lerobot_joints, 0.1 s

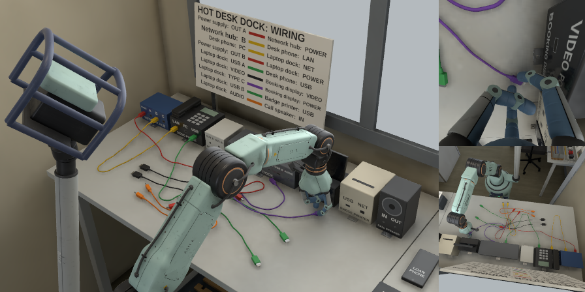R joints 9 28 67 2 70 27, 598 -89 25, 2 -1 -100, 80 -60 2, 28, tips 0 29 102, 16 10 147, -16 10 147. Torso joints 41. Base. Camera -501 -759 1179, 59 56 -58, 65 -76 -7
{"j1.pos": 8.9, "j2.pos": 28.3, "j3.pos": 67.1, "j4.pos": 1.8, "j5.pos": 69.9, "j6.pos": 27.5, "grip.pos": 20, "thumb_x.pos": 0.0, "thumb_y.pos": 28.5, "thumb_z.pos": 102.2, "index_x.pos": 16.5, "index_y.pos": 9.6, "index_z.pos": 146.5, "middle_x.pos": -16.2, "middle_y.pos": 9.5, "middle_z.pos": 147.0, "t1.pos": 41.4, "forward.pos": 0.0, "left.pos": 0.0, "turn_left.pos": 0.0}

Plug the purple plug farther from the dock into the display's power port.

{"j1.pos": 8.9, "j2.pos": 28.4, "j3.pos": 67.5, "j4.pos": 1.8, "j5.pos": 69.4, "j6.pos": 27.4, "grip.pos": 20, "thumb_x.pos": 0.0, "thumb_y.pos": 28.4, "thumb_z.pos": 101.7, "index_x.pos": 15.9, "index_y.pos": 9.4, "index_z.pos": 146.7, "middle_x.pos": -16.3, "middle_y.pos": 9.5, "middle_z.pos": 147.0, "t1.pos": 41.3, "forward.pos": 0.0, "left.pos": 0.1, "turn_left.pos": 0.0}
